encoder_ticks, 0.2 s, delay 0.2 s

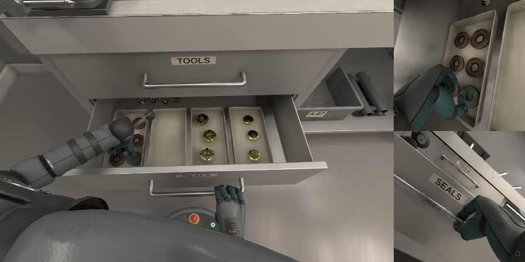R joints -39 20 -40 100 37 40 -41, 239 -15 97, 72 26 -64, 60 23 77, 0, tips 15 41 123, 20 50 124, 7 46 123, -12 49 121, -28 57 109. L joints -1 51 -31 104 22 -88 95, 291 330 34, -28 -16 -95, -39 -88 26, 11, tips 18 -28 106, 18 -65 108, 6 -44 74, -10 -40 66, -21 -39 60. Torso joints 562. Camera 114 18 685, 46 13 -88, 27 -96 0
1608,2280,1591,3181,2470,2501,1577,0,15,41,123,20,50,124,7,46,123,-12,49,121,-28,57,109,2037,2631,1700,3236,2301,1043,3132,11,18,-28,106,18,-65,108,6,-44,74,-10,-40,66,-21,-39,60,562

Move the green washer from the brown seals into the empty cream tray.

1606,2275,1592,3185,2471,2501,1575,0,18,79,101,20,34,115,5,39,118,-12,43,118,-26,52,108,2038,2618,1692,3210,2288,1062,3129,11,18,-28,106,18,-65,108,6,-43,74,-10,-40,66,-21,-39,60,562
